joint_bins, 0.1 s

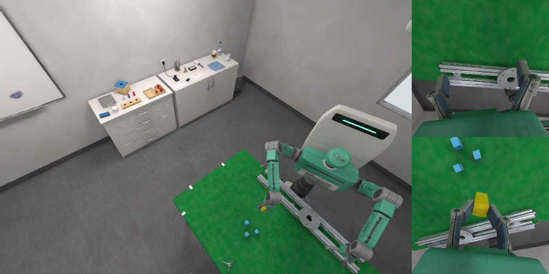R joints 139 23 34 83 -40 -72 80, 568 -271 216, 1 1 -100, -78 -63 -1, 26. L joints 144 -4 5 78 0 -66 6, 580 228 219, 0 0 -100, 0 -100 0, 116. Torso joints 220. Base. Camera 1178 -427 1582, -52 -32 -79, -56 83 3

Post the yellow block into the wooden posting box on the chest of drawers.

129 129 127 128 128 127 127 0 128 128 128 127 128 128 128 255 128 128 128 128
